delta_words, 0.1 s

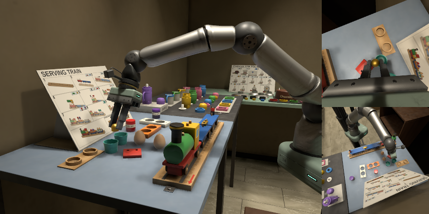R -143 224 779, -27 90 -34, -78 0 62, 23. Camera 318, 0 20 98, 100 -1 0

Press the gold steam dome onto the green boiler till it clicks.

R right 50 up 23 near 32 ccw 3 close 8
